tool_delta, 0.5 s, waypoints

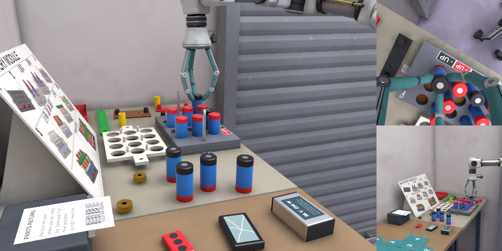R 25 223 953, 1 100 -3, 30 -3 -95, 25, tips 0 -18 198, 17 10 199, -17 10 199. Base. Camera 320, 0 31 95, 100 1 0

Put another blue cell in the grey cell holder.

R500500519500500500485t500520494i467483485m533483485 B500500500
